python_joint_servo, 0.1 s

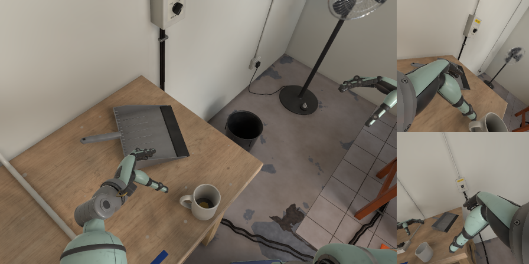R joints 61 32 -22 119 -98 75 -117, 475 -42 338, -19 82 -54, 93 34 18, 96, tips 15 -12 123, 21 106 124, 4 106 125, -13 107 122. L joints 93 118 -89 113 134 -46 13, 378 483 179, 24 -76 -61, -95 -30 0, 96, tips 15 12 123, 21 -106 124, 4 -106 125, -13 -107 122. Torso joints 366. Camera -12 474 889, 58 -13 -80, -8 -99 10
right.servo_j([1.070, 0.552, -0.379, 2.068, -1.703, 1.306, -2.039])
right.gripper.move(0.096)
right.move_thumb(0.015, -0.012, 0.123)
right.move_index(0.021, 0.106, 0.124)
right.move_middle(0.004, 0.106, 0.125)
right.move_ring(-0.013, 0.107, 0.122)
left.servo_j([1.624, 2.067, -1.559, 1.969, 2.336, -0.802, 0.230])
left.gripper.move(0.096)
left.move_thumb(0.015, 0.012, 0.123)
left.move_index(0.021, -0.106, 0.124)
left.move_middle(0.004, -0.106, 0.125)
left.move_ring(-0.013, -0.107, 0.122)
torso.move(0.366)

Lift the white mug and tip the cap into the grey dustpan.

right.servo_j([1.069, 0.552, -0.379, 2.069, -1.702, 1.306, -2.039])
left.servo_j([1.703, 1.982, -1.727, 1.836, 2.521, -0.962, -0.052])
